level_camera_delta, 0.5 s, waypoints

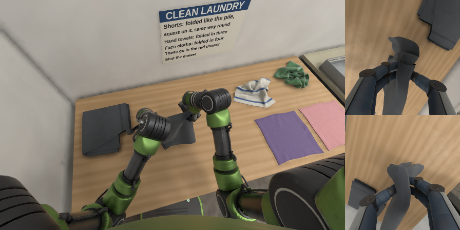R 67 647 375, -9 99 11, 72 14 -68, 6, tips 0 -10 142, 12 13 145, -12 13 146. L -98 647 298, -4 99 13, -52 -13 84, 7, tips 0 10 142, 12 -14 145, -12 -14 145. Base. Head -5 60. Camera 1705, 0 87 50, 100 0 0

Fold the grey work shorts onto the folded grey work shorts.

R464479571501485503494t500517491i500484494m500484493 L478479545503485500493t500485493i500515494m500515494 B500500500 E501500
